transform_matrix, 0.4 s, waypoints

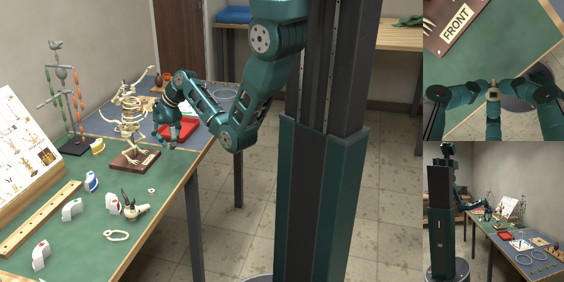R 117 -441 887, 0 -1 -100, -72 70 -1, 16, tips 0 -16 152, 14 8 152, -14 8 152. Base. Camera 753 608 1592, -53 -68 -50, -77 63 -4
matrix: -0.699 -0.715 0.004 0.117 -0.715 0.699 -0.012 -0.441 0.006 -0.011 -1.000 0.887; gripper: 0.016; thumb: 0.000 -0.016 0.152; index: 0.014 0.008 0.152; middle: -0.014 0.008 0.152
base: 0.000 0.000 0.000

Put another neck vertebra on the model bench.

matrix: -0.754 -0.657 -0.001 0.111 -0.657 0.754 0.002 -0.433 0.000 0.002 -1.000 0.817; gripper: 0.000; thumb: 0.000 -0.006 0.147; index: 0.002 0.001 0.145; middle: -0.002 -0.001 0.145
base: 0.000 0.000 0.001
